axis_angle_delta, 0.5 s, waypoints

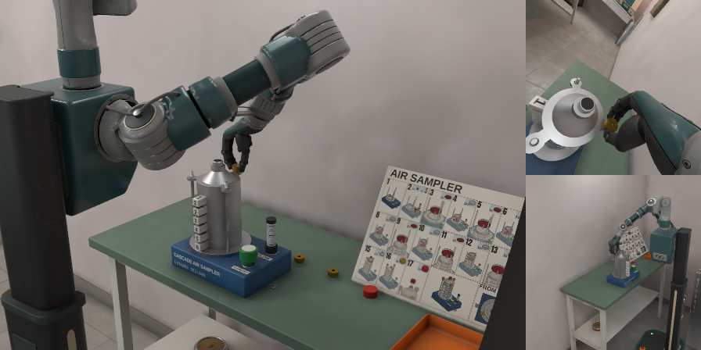R 483 -47 257, 0 0 -100, 26 97 1, 20, tips 15 30 124, 23 64 125, 6 65 125, -10 43 56, -22 42 51. Base. Camera -692 -896 772, 78 51 -35, 55 -84 -1

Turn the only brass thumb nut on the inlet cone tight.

position: 0.0 0.0 0.0; rotation: -0.74 -0.59 0.31 0.4; gripper: 2.4; thumb: 0.0 -0.3 0.0; index: 0.1 0.2 0.0; middle: 0.0 0.3 0.0; ring: 0.0 0.0 0.0; little: 0.1 0.0 0.0
base: 0.0 0.0 0.0
